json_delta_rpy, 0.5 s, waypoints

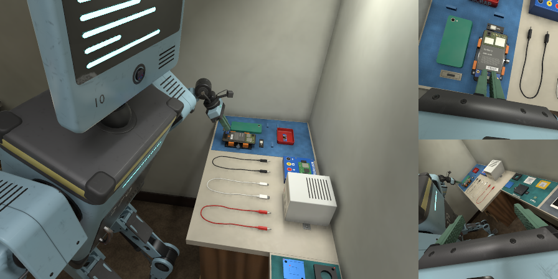R 367 -300 1139, 14 85 -51, 89 -34 -31, 110. L 211 554 878, 49 11 -86, 19 -98 -1, 8. Base. Camera 485 -392 1567, -28 74 -61, 94 35 0

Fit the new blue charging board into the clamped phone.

{"right": {"position": {"x": 0.5, "y": 0.4, "z": -0.4}, "rotation": {"roll": 0.0, "pitch": 0.1, "yaw": 0.0}}, "left": {"position": {"x": -8.2, "y": -4.2, "z": -21.6}, "rotation": {"roll": -0.4, "pitch": 0.0, "yaw": -0.4}, "grip": 0.00}}
